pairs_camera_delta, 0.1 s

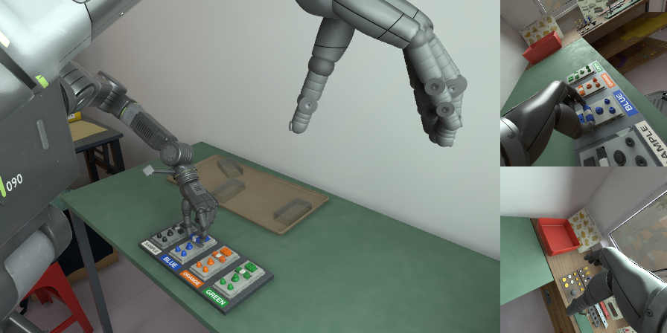R 103 -40 352, 3 90 44, 99 4 -14, 96, tips 15 -12 123, 21 106 124, 4 106 125, -13 107 122, -28 104 102. L -139 178 1025, -3 97 23, -71 -19 68, 23, tips 16 -19 124, 15 -71 126, 7 -45 62, -10 -43 56, -22 -42 51. Base. Camera 661, -3 -89 -45

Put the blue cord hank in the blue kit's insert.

R: position x=+0 y=+0 z=+0 | L: position x=+2 y=+2 z=+0 rotation rx=-0.7 ry=-0.9 rz=+0.3 grip=-15 thumb thumb_x=+1 thumb_y=-13 thumb_z=-2 index index_x=+1 index_y=+12 index_z=-2 middle middle_x=+0 middle_y=+0 middle_z=+0 ring ring_x=+0 ring_y=+1 ring_z=+0 little little_x=+1 little_y=+1 little_z=+1 | base forward=+0 left=+0 turn_left=+0.0
